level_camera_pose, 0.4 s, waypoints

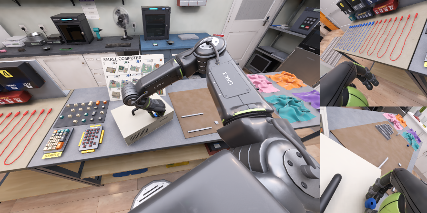R -19 460 355, 0 100 0, 89 0 45, 13, tips 14 29 124, 24 57 125, 6 57 125, -10 41 57, -22 40 53. L -564 354 -11, 0 100 0, 89 0 -46, 39, tips 15 -20 124, 23 -74 126, 6 -74 125, -10 -40 66, -21 -39 60. Base. Head -28 48. Camera 572, 0 74 67, 100 0 0
R495615339500600500589500545013t500500500i500500500m500500500r500500500l500500500 L359588247500600500589500454039t500500500i500500500m500500500r500500500l500500500 B500500500 E500500

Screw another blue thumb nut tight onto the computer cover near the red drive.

R495615339500600500592500461000t505517495i498492497m500492496r499502498l500501498 L359588247500600500589500454040r500499499l500500499
